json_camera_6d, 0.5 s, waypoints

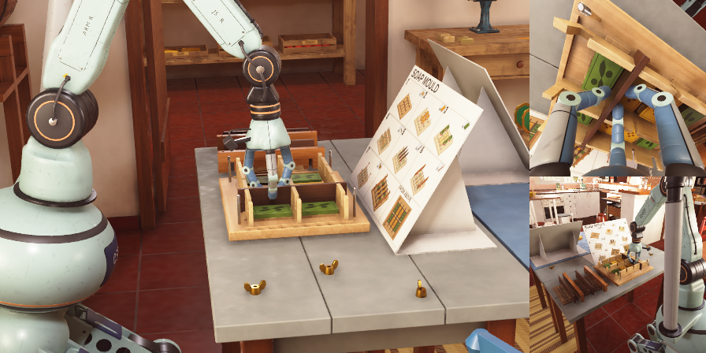R 13 26 1704, 7 96 28, -11 -27 96, 23, tips 0 -20 146, 17 9 146, -17 10 146. Base. Camera 622, -3 -95 -31
{"arm": {"position": [0.013, 0.026, 1.704], "rotation": [-0.992, 0.099, -0.082, -0.107, -0.271, 0.957], "gripper": 0.023, "thumb": [0.000, -0.020, 0.146], "index": [0.017, 0.009, 0.146], "middle": [-0.017, 0.010, 0.146]}, "base": [0.000, 0.000, 0.000]}

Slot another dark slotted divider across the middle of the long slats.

{"arm": {"position": [0.008, -0.007, 1.728], "rotation": [-0.992, 0.100, -0.082, -0.107, -0.271, 0.957], "gripper": 0.025, "thumb": [0.000, -0.021, 0.145], "index": [0.016, 0.009, 0.145], "middle": [-0.017, 0.010, 0.145]}, "base": [0.000, 0.000, 0.000]}
